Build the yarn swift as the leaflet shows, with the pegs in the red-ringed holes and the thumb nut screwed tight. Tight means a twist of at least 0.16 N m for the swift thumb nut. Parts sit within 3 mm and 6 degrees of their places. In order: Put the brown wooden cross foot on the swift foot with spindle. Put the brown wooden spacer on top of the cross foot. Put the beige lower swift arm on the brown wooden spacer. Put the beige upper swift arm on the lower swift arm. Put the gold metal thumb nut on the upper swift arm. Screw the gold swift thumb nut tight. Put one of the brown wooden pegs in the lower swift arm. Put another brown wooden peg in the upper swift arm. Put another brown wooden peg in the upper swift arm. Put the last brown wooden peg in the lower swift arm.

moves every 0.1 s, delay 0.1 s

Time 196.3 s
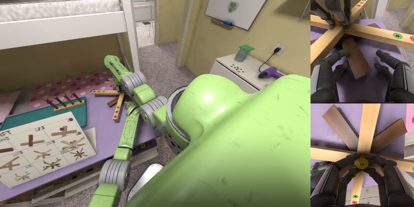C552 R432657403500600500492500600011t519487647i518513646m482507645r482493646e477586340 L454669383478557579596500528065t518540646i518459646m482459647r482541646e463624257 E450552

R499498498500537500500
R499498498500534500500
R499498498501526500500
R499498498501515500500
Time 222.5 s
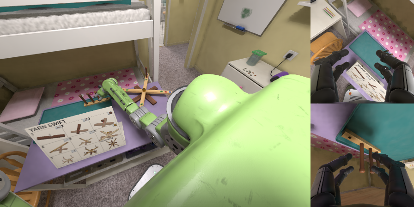C552 R389662395436571530458500409046t518469647i518531647m482531646r482469646e482625320 L337572305456582537546485587065t518540646i518459646m482459647r482541646e411568242 E450552

hold
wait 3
R502500500
hold
hold
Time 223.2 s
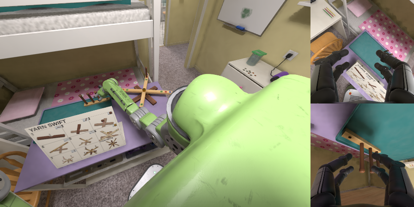C552 R389663395436571530458500409046t518469647i518531647m482531646r482469646e482626320 L337572305456582537546485587065t518540646i518459646m482459647r482541646e411568242 E450552

hold
R496502502499500498500t500505500i500495500m500495500r500505500
R491505505497500495500
R487507507496500493500t500505500i500495500m500495500
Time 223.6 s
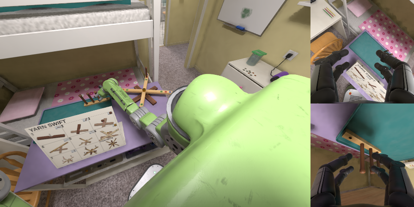C552 R388663395436571530458500409044t518470647i518530647m482530646r482470646e481625321 L337572305456582537546485587065t518540646i518459646m482459647r482541646e411568242 E450552

R485508507496500492500t500505500i500495500m500495500r500505500
R485507506497500493500t500505500i500495500m500495500
R488505505498500494500t500505500i500495500m500495500r500504500
R494503503498500496500t500505500i500495500m500495500r500504500
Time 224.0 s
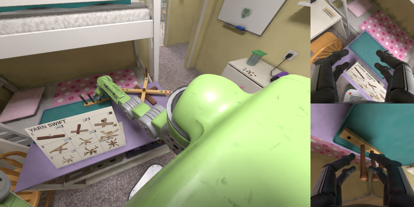C552 R382668399445580525458499409028t518478647i518523647m482522646r482477646e470607329 L337572305456582537546485587065t518540646i518459646m482459647r482541646e411568242 E450552

R498500500499500497500t500505500i500495500m500495500r500504500
Rt500505500i500495500m500495500r500504500
Rt500505500i500495500m500495500r500504500
Rt500505500i500495500m500495500r500504500
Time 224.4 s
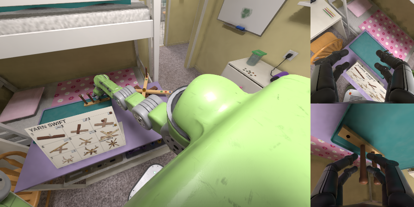C552 R380669400448582524458500409018t518484647i518517647m482517646r482481646e467599332 L337572305456582537546485587065t518540646i518459646m482459647r482541646e411568242 E450552

Rt500505500i500495500m500495500r500504500
Rt500505500i500495500m500495500r500504500
Rt500505500i500495500m500500499r500499500
Rt500505500i500495500m500501500r500499500
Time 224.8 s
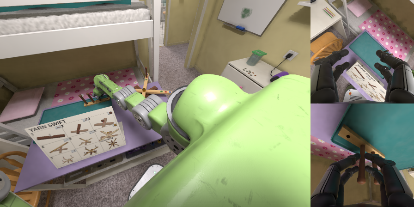C552 R380669400448582524458500409005t518490647i518512647m482513647r482483647e467599332 L337572305456582537546485587065t518540646i518459646m482459647r482541646e411568242 E450552

Rt500504500i500495500
Rt500501499i500498499m500497499r500503499
Rt500505497i500492496m500491497r500510497
Rt500504498i500494497m500492498r500508498
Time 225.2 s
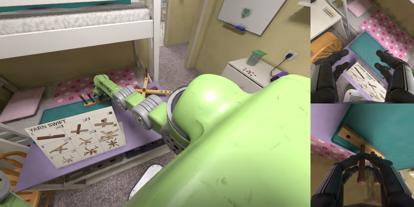C552 R380669400448582524458500409000t518494646i518508647m482514647r482483647e467599332 L337572305456582537546485587065t518540646i518459646m482459647r482541646e411568242 E450552

Ri500495498m500494498
hold
R502497498
R502493498r500506498
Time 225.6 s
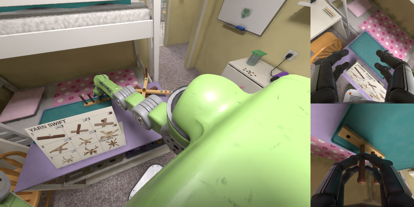C552 R380669400448582524458500409000t518495646i518507646m482513647r482484647e466599332 L337572305456582537546485587065t518540646i518459646m482459647r482541646e411568242 E450552

R502486498m500494498
R503476497
R503467497
R502469497t500503499i500496498
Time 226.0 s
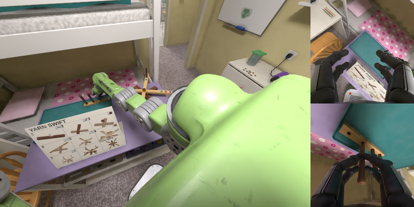C552 R380664400448582524458500409000t518495646i518507646m482513647r482484647e468601331 L337572305456582537546485587065t518540646i518459646m482459647r482541646e411568242 E450552

R501475498
R501486499
Rt500502499
hold
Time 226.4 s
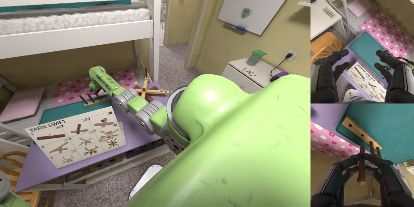C552 R380654400448582524458500409000t518495646i518507646m482513647r482484647e468601330 L337572305456582537546485587065t518540646i518459646m482459647r482541646e411568242 E450552

hold
hold
hold
R502498497
R502498497
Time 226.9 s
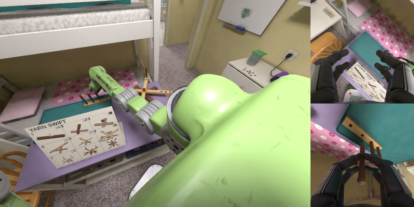C552 R380654400448582524458500409000t518494646i518507646m482513647r482484647e468601330 L337572305456582537546485587065t518540646i518459646m482459647r482541646e411568242 E450552

hold
hold
R508497501500502500500
R516496505501505500500
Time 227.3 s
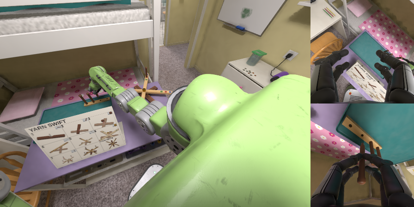C552 R381653400448582524457500410000t518494646i518507646m482513647r482484647e469602330 L337572305456582537546485587065t518540646i518459646m482459647r482541646e411568242 E450552

R528494510501508499500
R539492514502511499500e517522497
R548490519502514499500e520523496
R554491522502516499500e522519498
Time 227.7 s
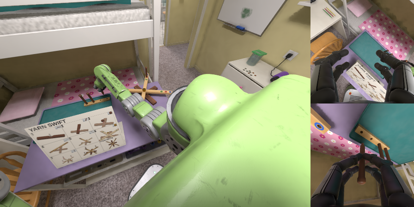C552 R396650406454582534444503417000t518494646i518507646m482513647r482484647e477612328 L337571305456582537546485587065t518540646i518459646m482459647r482541646e411568242 E450552

R555493524501517500500e521514500
R554499524499517501500e520512503
R549503522498516501500
R542504519498515501500
